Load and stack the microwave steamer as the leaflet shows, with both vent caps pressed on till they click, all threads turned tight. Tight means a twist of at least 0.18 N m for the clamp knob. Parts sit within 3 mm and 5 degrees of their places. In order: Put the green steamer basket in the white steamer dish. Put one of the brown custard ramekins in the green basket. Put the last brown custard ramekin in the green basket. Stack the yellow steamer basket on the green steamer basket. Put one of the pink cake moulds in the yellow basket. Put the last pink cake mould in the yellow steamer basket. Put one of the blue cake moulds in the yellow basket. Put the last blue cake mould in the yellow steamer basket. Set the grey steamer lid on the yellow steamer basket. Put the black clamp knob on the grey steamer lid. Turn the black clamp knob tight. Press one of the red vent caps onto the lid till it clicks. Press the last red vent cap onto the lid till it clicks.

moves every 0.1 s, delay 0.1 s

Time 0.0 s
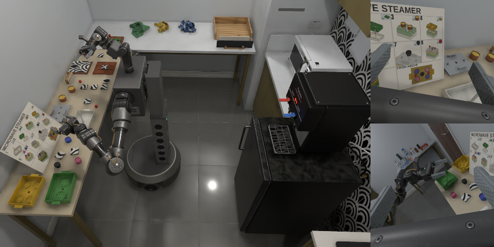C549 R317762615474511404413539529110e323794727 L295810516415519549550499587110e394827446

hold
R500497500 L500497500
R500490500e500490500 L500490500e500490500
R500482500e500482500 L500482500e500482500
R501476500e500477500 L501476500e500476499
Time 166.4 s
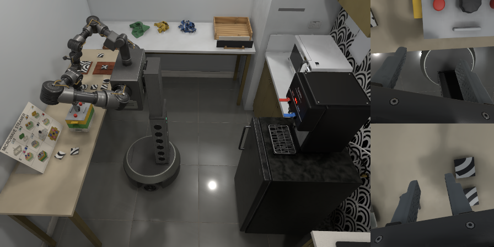C549 R270836663466594499497500600036e319751714 L314820559487599505529500596070e321731498

hold
hold
hold
hold
hold
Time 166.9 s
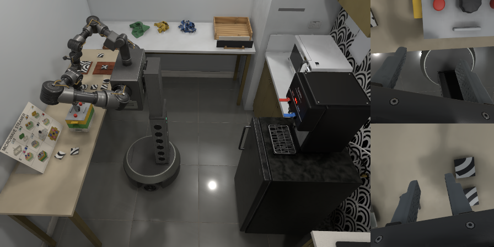C549 R270836663466594499497500600036e319751714 L314820559486599505529500596070e321731498

done
